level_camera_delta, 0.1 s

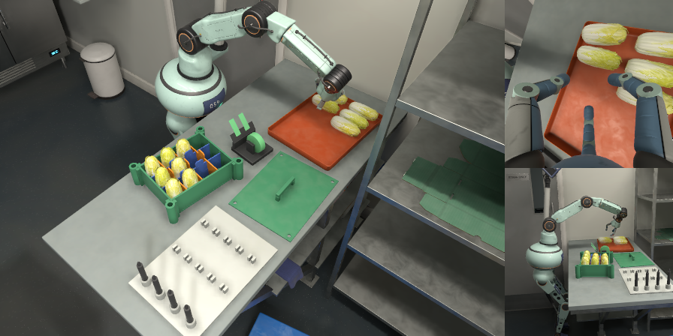R 299 1003 1305, 1 78 62, 55 51 -65, 66, tips 0 -41 147, 35 20 146, -35 20 146. Base. Camera 1152, 0 74 67, 100 -1 0

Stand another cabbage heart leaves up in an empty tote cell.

R535526527507488496501t500500500i501500500m500500500 B500500500
